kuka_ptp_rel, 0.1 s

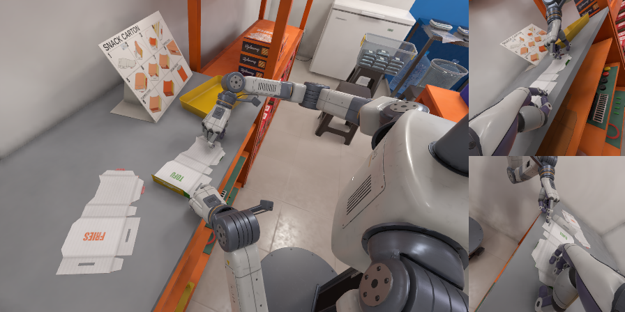R joints 63 41 -60 87 102 -74 -55, 553 -136 4, 0 7 -100, -2 100 7, 30, tips 16 16 107, 16 78 108, 6 44 75, -10 40 66, -21 39 60. L joints 9 26 -22 137 26 -78 11, 445 101 -9, 22 -14 -97, -82 50 -26, 0, tips 33 -78 95, 29 -110 122, 6 -41 64, -10 -37 59, -22 -37 54. Torso joints 563. Base. Camera 282 397 579, 24 -65 -72, -88 -45 11

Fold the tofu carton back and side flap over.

R: PTP_REL {A1 -0.13, A2 -0.19, A3 -0.09, A4 0.09, A5 -0.22, A6 0.23, A7 0.17}
R: GRIP(30.1)
L: PTP_REL {A1 -0.01, A2 -0.01, A3 -0.02, A4 0.05, A5 -0.04, A6 -0.03, A7 0.02}
